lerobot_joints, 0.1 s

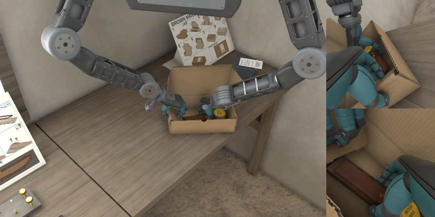R joints -25 33 -56 91 122 28 -100, 115 -108 17, 1 1 -100, 87 49 2, 47, tips 16 15 124, 21 77 125, 4 77 125, -13 76 121. L joints -42 23 -44 97 -20 -13 -20, 50 24 63, 25 3 -97, -27 96 -4, 35, tips 13 -22 123, 21 -69 124, 4 -74 124, -12 -76 121. Torso joints 652. Base. Camera -967 -103 966, 75 13 -65, 17 -98 1
{"right_j1.pos": -25.4, "right_j2.pos": 33.3, "right_j3.pos": -56.5, "right_j4.pos": 90.6, "right_j5.pos": 121.7, "right_j6.pos": 28.0, "right_j7.pos": -100.2, "right_grip.pos": 49, "right_thumb_x.pos": 15.6, "right_thumb_y.pos": 15.3, "right_thumb_z.pos": 123.8, "right_index_x.pos": 21.1, "right_index_y.pos": 77.4, "right_index_z.pos": 125.3, "right_middle_x.pos": 3.6, "right_middle_y.pos": 76.7, "right_middle_z.pos": 125.2, "right_ring_x.pos": -13.0, "right_ring_y.pos": 76.1, "right_ring_z.pos": 121.1, "left_j1.pos": -41.6, "left_j2.pos": 22.5, "left_j3.pos": -44.0, "left_j4.pos": 97.3, "left_j5.pos": -19.7, "left_j6.pos": -13.0, "left_j7.pos": -20.5, "left_grip.pos": 36, "left_thumb_x.pos": 13.5, "left_thumb_y.pos": -21.5, "left_thumb_z.pos": 123.2, "left_index_x.pos": 20.7, "left_index_y.pos": -69.1, "left_index_z.pos": 124.1, "left_middle_x.pos": 4.3, "left_middle_y.pos": -73.8, "left_middle_z.pos": 123.6, "left_ring_x.pos": -12.4, "left_ring_y.pos": -76.5, "left_ring_z.pos": 121.3, "t1.pos": 651.6, "forward.pos": 0.0, "left.pos": 0.0, "turn_left.pos": 0.0}

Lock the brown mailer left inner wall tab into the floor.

{"right_j1.pos": -25.7, "right_j2.pos": 32.7, "right_j3.pos": -55.8, "right_j4.pos": 89.1, "right_j5.pos": 118.5, "right_j6.pos": 27.1, "right_j7.pos": -97.8, "right_grip.pos": 33, "right_thumb_x.pos": 16.3, "right_thumb_y.pos": 35.8, "right_thumb_z.pos": 120.9, "right_index_x.pos": 21.1, "right_index_y.pos": 67.2, "right_index_z.pos": 124.0, "right_middle_x.pos": 4.1, "right_middle_y.pos": 70.1, "right_middle_z.pos": 123.6, "right_ring_x.pos": -12.7, "right_ring_y.pos": 74.4, "right_ring_z.pos": 121.1, "left_j1.pos": -42.0, "left_j2.pos": 20.0, "left_j3.pos": -43.1, "left_j4.pos": 96.4, "left_j5.pos": -21.1, "left_j6.pos": -15.6, "left_j7.pos": -20.9, "left_grip.pos": 10, "left_thumb_x.pos": 17.5, "left_thumb_y.pos": -41.5, "left_thumb_z.pos": 118.2, "left_index_x.pos": 20.7, "left_index_y.pos": -65.0, "left_index_z.pos": 123.1, "left_middle_x.pos": 4.3, "left_middle_y.pos": -71.0, "left_middle_z.pos": 123.0, "left_ring_x.pos": -12.5, "left_ring_y.pos": -76.1, "left_ring_z.pos": 121.3, "t1.pos": 650.7, "forward.pos": 0.0, "left.pos": -0.1, "turn_left.pos": 0.0}
